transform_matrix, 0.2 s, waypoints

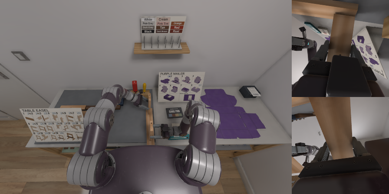R 301 -48 141, 0 100 1, -100 0 0, 70. L 532 -28 143, -8 -79 -61, 99 -10 1, 70. Base. Head -1 53. Camera 16 -3 937, 60 -1 -80, -2 -100 0
right matrix: -0.001 -1.000 -0.001 0.301 0.006 -0.001 1.000 -0.048 -1.000 0.001 0.006 0.141; gripper: 0.070
left matrix: 0.065 0.995 -0.076 0.532 0.605 -0.100 -0.790 -0.028 -0.794 0.005 -0.609 0.143; gripper: 0.070
base: 0.000 0.000 0.000
head: -0.022 0.925

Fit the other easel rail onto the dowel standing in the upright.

right matrix: -0.001 -1.000 -0.002 0.301 0.007 -0.002 1.000 -0.048 -1.000 0.001 0.007 0.141; gripper: 0.059
left matrix: 0.067 0.995 -0.071 0.532 0.611 -0.097 -0.786 -0.027 -0.789 0.010 -0.614 0.136; gripper: 0.060
